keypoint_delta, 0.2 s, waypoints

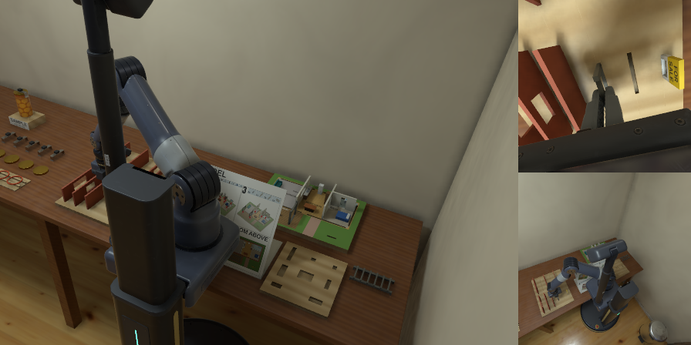R -465 1009 1255, 0 100 0, 91 -1 -41, 5. Base. Camera 1062, 5 57 82, 100 -8 0

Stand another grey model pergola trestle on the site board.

R500484501505500497496500501 B500500500
